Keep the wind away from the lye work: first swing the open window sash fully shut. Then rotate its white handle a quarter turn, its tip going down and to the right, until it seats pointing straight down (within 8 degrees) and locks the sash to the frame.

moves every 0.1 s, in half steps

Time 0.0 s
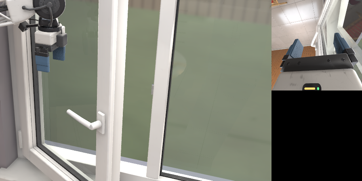C525 R440618541500600500528500596094e292611511

R500500500500500500460
R498502497503502498460
R495502494510504493460
R489506485521506488461
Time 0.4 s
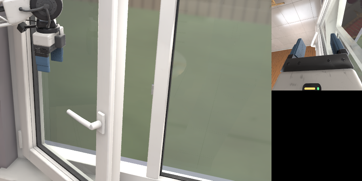C525 R439618540502600503529496596076e290611510

R487512475532508482500
R489524468540512476500
R495536462543514474500
R502546459544514473500
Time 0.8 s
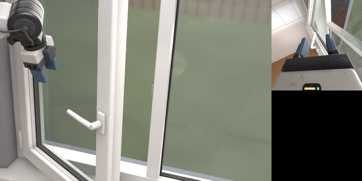C525 R437625533521592532533462586051e276609506

R510554456546512472500
R517560455544514473500
R522562455544514473500
R524564458544514473500
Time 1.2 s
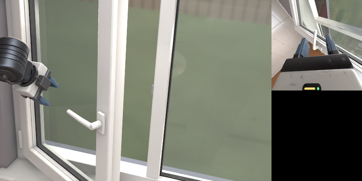C525 R441637524542571557530430565051e265608504

R526564461543514471500
R530560466543514471500
R532554469544514473500
R532548477544514473500
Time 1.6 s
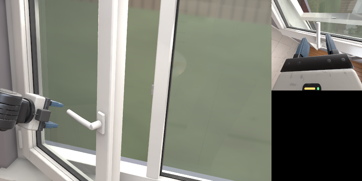C525 R447648518558544569521411540051e264608504

R533540484544514473500
R529528489541512475500
R525516497537512476500
R517506503529510482500
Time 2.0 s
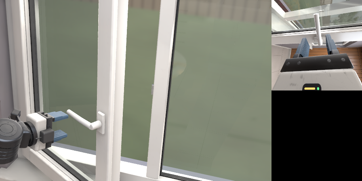C525 R454655515570507571504400507051e269609503

R511502505519506489500
R506500505510502493500
hold
R500498500502500499500
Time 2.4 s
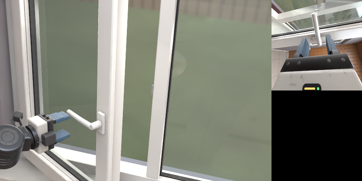C525 R455655516572500570500400500051e271609503

hold
R500500500500500500491
R505500506
R513498515
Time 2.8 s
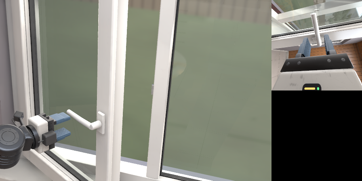C525 R455655517572500570500400500042e271609503

R524498527
R535498534
R541498540
R541500540500500500492
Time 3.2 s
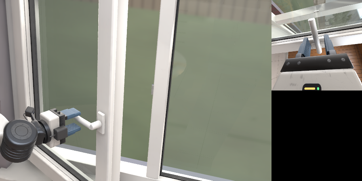C525 R463654524572500570500400500036e277609503

R532500531
R521498522
R511500512
hold
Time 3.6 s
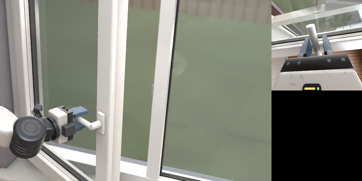C525 R467654528572500570500400500034e281610503

hold
R500500500500500500466
hold
hold
hold
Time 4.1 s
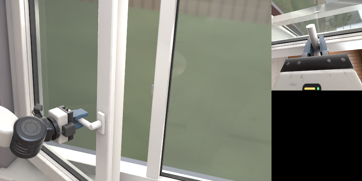C525 R467654528572500570500400500017e281610503

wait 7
R500496500
hold
hold
R511496509500496500500
R526496523500492500500
R547496545500484500500
